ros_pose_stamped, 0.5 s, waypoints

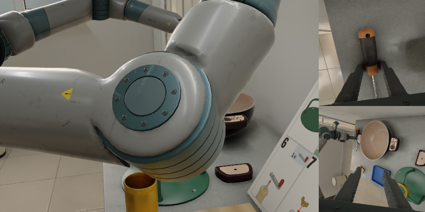R 619 -156 338, 0 71 -71, 0 -71 -71, 50. L 694 372 15, 0 0 -100, -2 -100 0, 44. Base. Camera 378 -755 383, 17 93 -32, 98 -19 -4
right_pose: {position: {x: 0.6190, y: -0.1564, z: 0.3375}, orientation: {x: -0.924, y: 0.000, z: -0.001, w: 0.383}}
right_gripper: {position: 0.0499}
left_pose: {position: {x: 0.6940, y: 0.3717, z: 0.0146}, orientation: {x: 1.000, y: -0.009, z: -0.001, w: 0.001}}
left_gripper: {position: 0.0438}
base: {forward: 0.0000, left: 0.0000, turn_left: 0.000}

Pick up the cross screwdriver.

right_pose: {position: {x: 0.6192, y: -0.1555, z: 0.3370}, orientation: {x: -0.924, y: 0.000, z: 0.000, w: 0.383}}
left_pose: {position: {x: 0.6942, y: 0.3720, z: 0.0159}, orientation: {x: 1.000, y: -0.009, z: -0.001, w: 0.002}}
left_gripper: {position: 0.0000}
